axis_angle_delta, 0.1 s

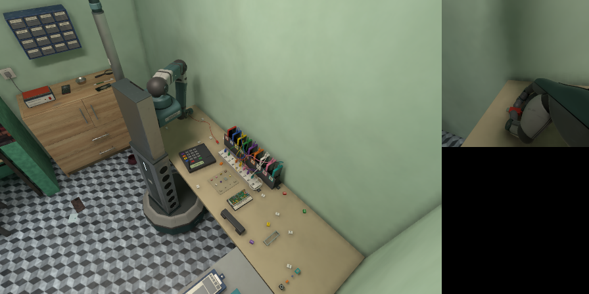R 428 252 -2, 17 69 -71, 97 -23 0, 0, tips 18 36 107, 18 59 108, 7 43 72. Base. Camera -541 -1028 1249, 51 46 -73, 68 -73 1

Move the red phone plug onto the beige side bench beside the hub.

position: 0.0 0.0 -0.1; rotation: 0.67 0.52 0.53 0.1; gripper: 0.0; thumb: 0.2 1.7 -1.1; index: 0.4 -1.6 -1.1; middle: 0.0 0.0 -0.2
base: 0.0 0.0 0.0
